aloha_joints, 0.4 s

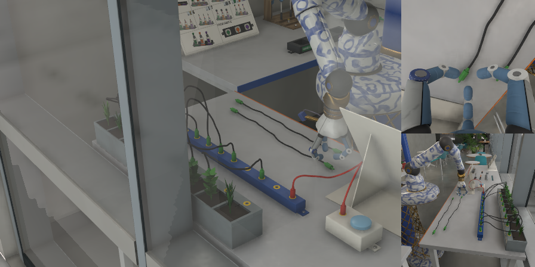R joints 2 53 45 114 119 -48 86, 403 199 35, -1 -13 -99, -100 5 0, 36, tips 0 -26 133, 22 13 133, -23 13 133. Torso joints 575. Base. Camera 1644 1354 1013, -50 -73 -47, -81 59 -5
[0.042, 0.926, 0.793, 1.994, 2.071, -0.843, 1.501, 0.25, 0.000, -0.026, 0.133, 0.022, 0.013, 0.133, -0.023, 0.013, 0.133, 0.575, 0.000, 0.000, 0.000]

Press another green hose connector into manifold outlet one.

[-0.011, 0.988, 0.708, 1.990, 2.011, -0.794, 1.617, 0.17, 0.000, -0.020, 0.130, 0.015, 0.008, 0.129, -0.015, 0.009, 0.129, 0.575, 0.000, 0.000, 0.000]
